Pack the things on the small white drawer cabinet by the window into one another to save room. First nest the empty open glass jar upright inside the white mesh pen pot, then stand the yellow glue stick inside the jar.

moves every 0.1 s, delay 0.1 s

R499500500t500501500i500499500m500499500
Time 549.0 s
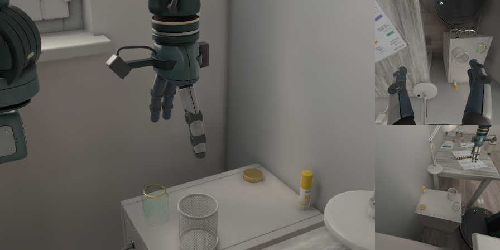C526 R497565384500600500456500590106t500437622i510562623m490562623e448478388

R498504506t500509500i500491500m500491500
R496511514t500512500i500488500m500488500
R494519524500501500500t500511500i500489500m500489500
R492526531t500509499i500490499m500490499
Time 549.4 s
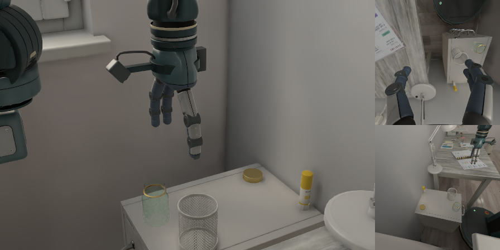C526 R496569388500600500456500590092t500446623i510553624m490553624e449478389

R491531537t500507499i500490499m500490499
R490533539501501500500t500506500i500489500m500489500
R490534540t500506500i500495500m500495500
R489534540501501500500t500507500i500496500m500496500e527511525
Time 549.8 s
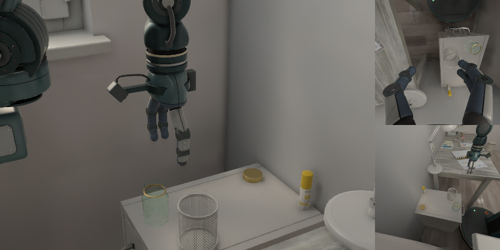C526 R493582404500600500457500590072t500454622i510541623m490541623e456480396

R489533540t500500501i500496500m500496500e526515526
R490533539501501500500t500512500i500485499m500485499e524519529
R490533539t500502500i500499500m500499500e521523534
R489534539501501500500t500503499i500499500m500499500e519524540
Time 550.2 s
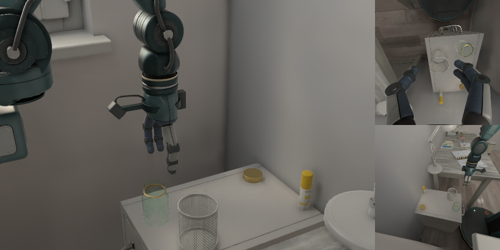C526 R488597421500600501458499591057t500462623i510533623m490533623e468486408

R490534539501502500500t500498499i500506500m500506500e516527542
R490534539
R491532535
R492528530501500500500
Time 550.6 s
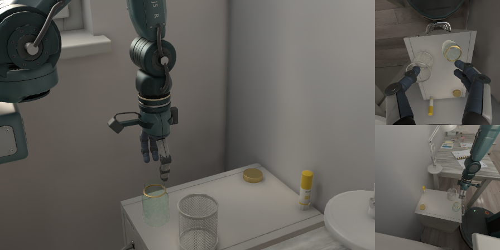C526 R484612438499600501460499592061t500461622i510537623m490537623e475498426

R494522523
R496516515
R498509508
hold
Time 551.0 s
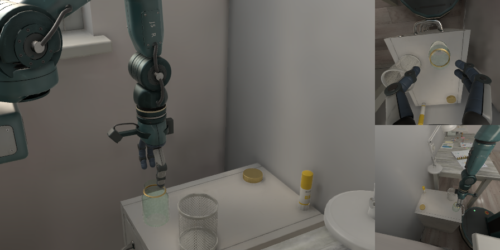C526 R482621447499600502460498592062t500461622i510537623m490537623e475508436

hold
hold
hold
hold
hold
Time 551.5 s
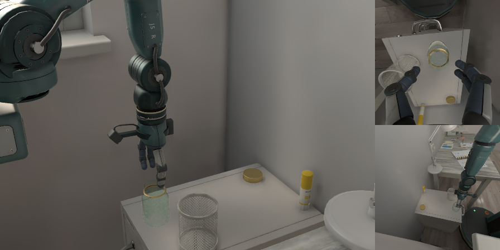C526 R482621447499600502460498592062t500461622i510537623m490537623e474509437

R499499499
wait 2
R500500499t500501500i500499500m500499500
R500507499t500504500i500497500m500497500
R499514500t500516498i500488499m500488499
R499516500t500504500i500496500m500496500
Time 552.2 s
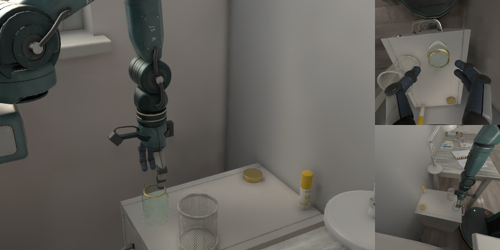C526 R482624447499600502460498592058t500463622i510536623m490536623e475510437

R499514500t500517497i500486498m500486498
R499510500500501500500t500495501i500503501m500503501
R500506500
R500503500t500491501m500506501
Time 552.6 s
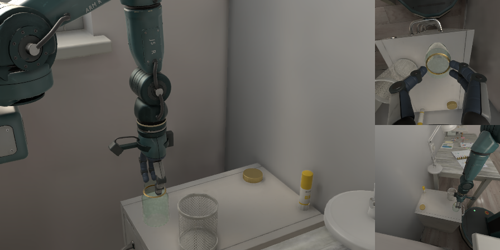C526 R482629447499600502461498592042t500472621i510529623m490529623e475516437

hold
R499500499t500499500m500501500
hold
Rt500504500i500496500m500496500
Rt500505500i500495500m500495500
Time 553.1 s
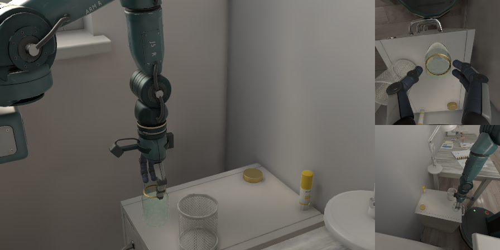C526 R482630447499600502461498592053t500466622i510533623m490533623e475517437

Rt500505500i500495500m500495500
Rt500505500i500495500m500495500
Rt500505500i500495500m500495500
Rt500505500i500494500m500495500
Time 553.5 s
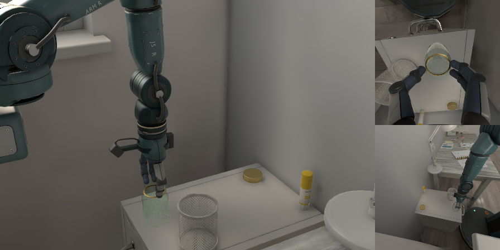C526 R482630447499600502461498592042t500472622i510528624m490528623e475517437

Rt500499500i500494500m500499500
Rt500505499i500496499m500496499
Rt500511497i500493498m500492498
Rt500514497i500492498m500491498
Ri500492498
Rt500513497i500491498m500490498
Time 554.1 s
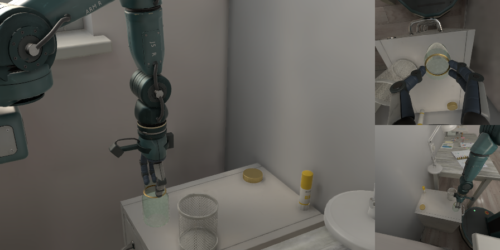C526 R482630447499600502461498592037t500474622i510525623m490526623e475517437

Ri500490498
Rt500513497
hold
R500498499t500514496i500489497
R500491499m500489497
R500483499
R500473499
R501464498
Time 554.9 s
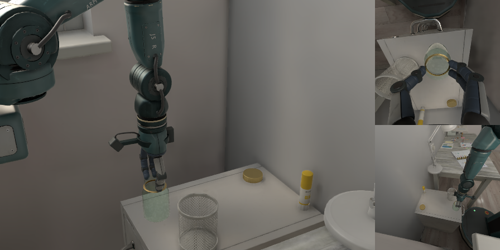C526 R482625447499600502461498592037t500474622i510525623m490526623e475513437

R503456496
R506453493
R513456487500501500500
R521463480
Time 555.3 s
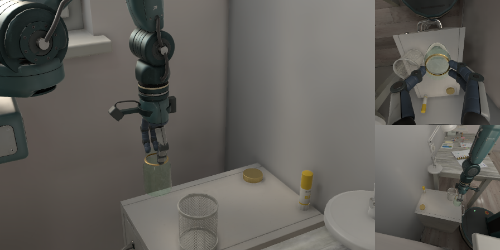C526 R484606445499600502461498592037t500474622i510525623m490526623e473497433

R529477472
R534491469500501500500
R533500471
R528504475
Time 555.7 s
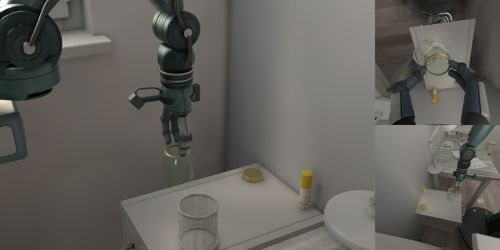C526 R497598434499600502462497593037t500474622i510525623m490526623e473491420

R519506482
R512506488
R505503495
hold
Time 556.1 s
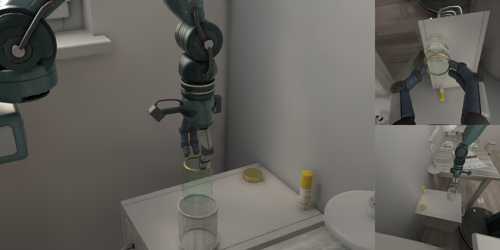C526 R505601427499600502463498593037t500474622i510525623m490526623e478494414

R499500500
hold
hold
R499505501
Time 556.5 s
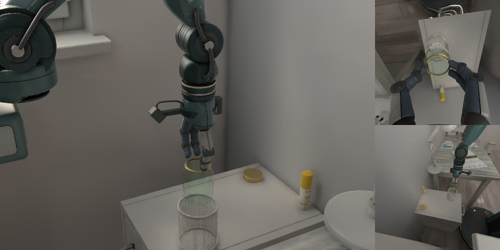C526 R505601427499600502462498593037t500474622i510525623m490526623e479495414

R499511501499500500500
R499517501
R499521500
R499526500
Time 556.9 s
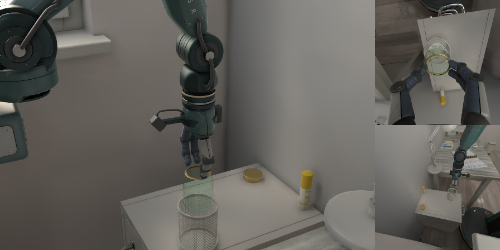C526 R505607428499600501463499593037t500474622i510525623m490526623e481498416

R499529499
R499530499
R499528499
R499523500
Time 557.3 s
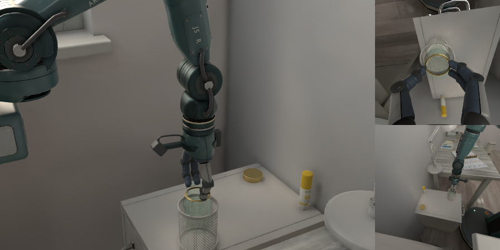C526 R505620428499600501462499593037t500474622i510525623m490526623e488507419

R499518500
R499512500
R499506499
R500502499
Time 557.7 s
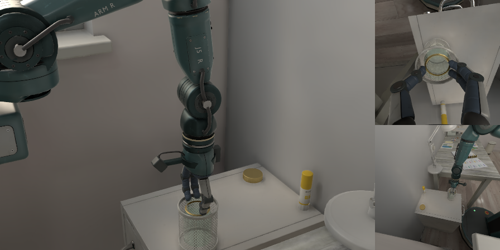C526 R505627428499600501462499593037t500474622i510525623m490526623e491515420

hold
R499499500
hold
hold
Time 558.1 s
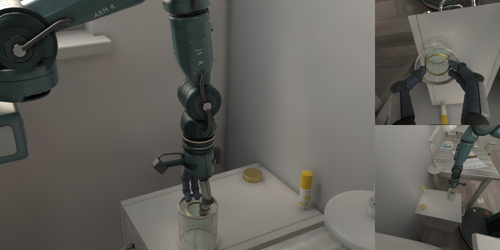C526 R505628428499600501463499593037t500474622i510525623m490526623e491515420

hold
hold
R499499500
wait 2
Rt500508498i500495499m500495499
R499498500t500499500i500499500m500499500
R499496500t500498500i500501500m500501500
R500493500t500497500i500503500m500503500
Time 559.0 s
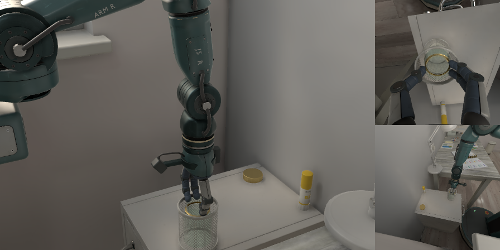C526 R505627428499600501462499593038t500473622i510525623m490526623e491515421

R501487500t500498500i500503500m500503500
R505481502
R512477506502500498500i500503500
R521475510504499495500i500502500
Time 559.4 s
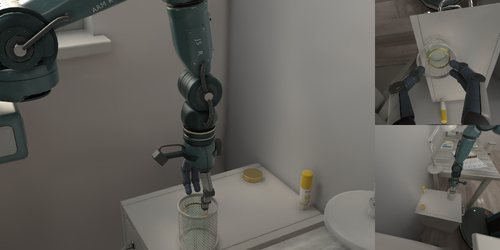C526 R506622428499600501462499593044t500470622i510528623m490529623e489511420

R532480514506497493500
R539487517508497491500
R543494519509497490500
R544497519509497490500
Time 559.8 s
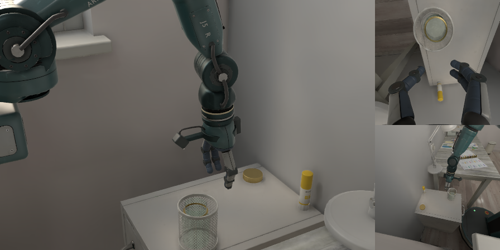C526 R519614434508599510459495591045t500470622i510529623m490529623e488508418

R544499520509496490500
R544499520509496489500
R544500520509497489500
R544501519510497489500
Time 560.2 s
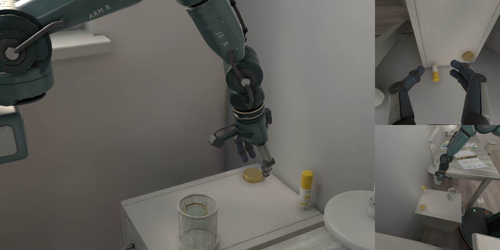C526 R538613443521595523453489588045t500470622i510530623m490529623e491516416

R543505520510497489500
R542508519509497490500
R537511517506497492500
R531513514504498495500
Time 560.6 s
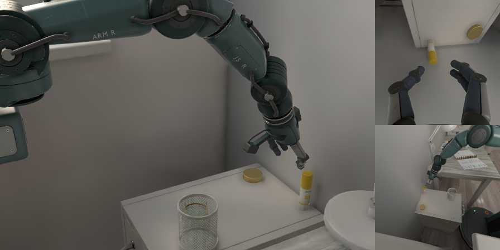C526 R557615452533587536448485584045t500470622i510530623m490529623e495531415

R521513510502500497500
R512511506
R505505503
hold
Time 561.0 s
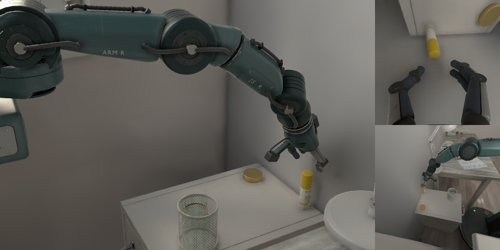C526 R567621457536584540446484583045t500470622i510530623m490529623e498544419

R499499499
hold
R499501499t500504500i500496500m500496500
R499506499t500505500i500495500m500495500
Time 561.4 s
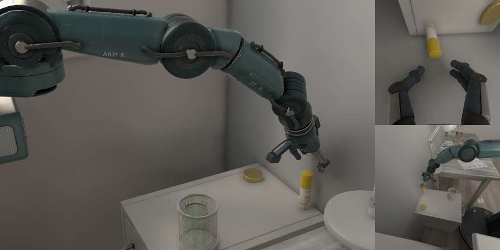C526 R568621457537584540446485583045t500470622i510529623m490529623e498545420

R498512499t500505500i500495500
R499514499501499500500t500501500i500498500m500499500
R499513499t500506499i500495499m500496499
R499509500t500503500i500498500m500498500
